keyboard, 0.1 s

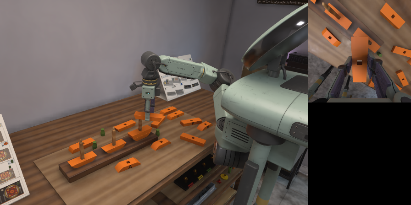R 0 468 906, 1 100 0, 15 0 99, 37. Base. Camera 654, 2 41 91, 100 -6 0

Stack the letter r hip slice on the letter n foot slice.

> a25 r2 s11 q9 x9
